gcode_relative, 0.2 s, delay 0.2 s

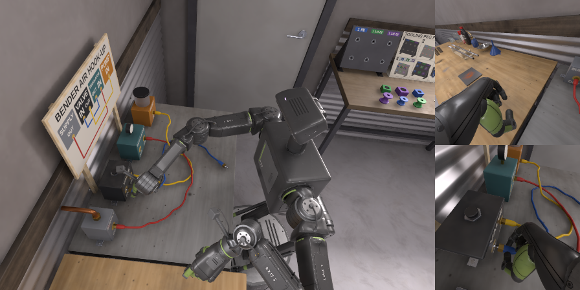R 624 -35 918, 49 9 -87, -34 -90 -28, 3, tips 15 34 106, 18 58 109, 7 46 61, -10 44 55, -23 43 49. L 418 305 1052, 31 -31 -90, -71 -70 0, 12, tips 17 -27 107, 17 -66 108, 6 -44 74, -10 -40 66, -22 -39 60. Base. Camera 459 551 1911, -17 -62 -76, -98 15 9

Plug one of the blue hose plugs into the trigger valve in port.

T1 G91 G1 X0.0 Y0.0 Z0.0 A0.0 B0.0 C0.0 S0.0
T1 M100 (thumb) 0.7 5.0 -3.3
T1 M100 (index) 1.3 -4.0 -4.0
T2 G91 G1 X0.3 Y0.0 Z-0.1 A0.0 B0.0 C0.0 S12.6
